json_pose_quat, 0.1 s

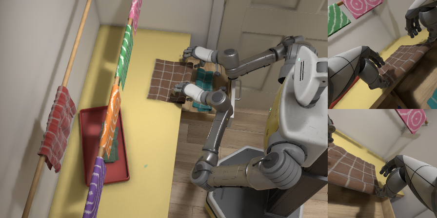R 521 -367 817, 43 -9 -90, 88 -18 44, 50, tips 13 18 134, 25 84 135, 6 84 135, -11 84 131. L 509 -177 818, 43 -13 -89, -86 25 -45, 50, tips 13 -18 134, 25 -84 135, 7 -84 136, -12 -84 131. Base. Camera 344 764 2441, 13 -46 -88, -96 -27 0
{"right": {"position": [0.521, -0.367, 0.817], "rotation": [0.176, 0.754, 0.617, 0.142], "gripper": 0.050, "thumb": [0.013, 0.018, 0.134], "index": [0.025, 0.084, 0.135], "middle": [0.006, 0.084, 0.135], "ring": [-0.011, 0.084, 0.131]}, "left": {"position": [0.509, -0.177, 0.818], "rotation": [0.139, -0.584, 0.779, -0.184], "gripper": 0.050, "thumb": [0.013, -0.018, 0.134], "index": [0.025, -0.084, 0.135], "middle": [0.007, -0.084, 0.136], "ring": [-0.012, -0.084, 0.131]}, "base": [0.000, 0.000, 0.000]}

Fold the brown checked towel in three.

{"right": {"position": [0.500, -0.366, 0.807], "rotation": [0.232, 0.748, 0.595, 0.183], "ring": [-0.011, 0.085, 0.131]}, "left": {"position": [0.491, -0.176, 0.807], "rotation": [0.176, -0.563, 0.772, -0.239]}}
